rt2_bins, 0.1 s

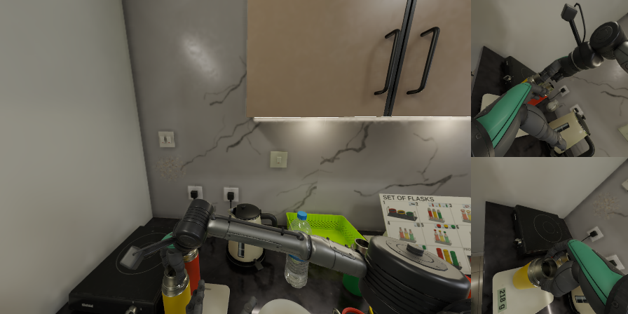R 416 196 217, 0 0 -100, 67 74 0, 39, tips 15 20 124, 24 75 126, 6 74 126, -10 43 56, -22 42 51. L 366 58 228, 99 -17 0, -17 -99 1, 96, tips 15 12 123, 21 -106 124, 4 -106 125, -13 -107 122, -28 -104 102. Base. Head 6 11. Camera 110 9 596, 97 10 -23, 10 -100 0

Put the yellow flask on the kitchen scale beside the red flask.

0 128 128 125 127 127 127 190 128 128 128 128 128 128 128 128 128 128 128 128 128 128 128 128 128 128 128 128 128 0 128 128 128 128 128 128 128 128 128 128 128 128 128 128 128 128 128 128 128 128
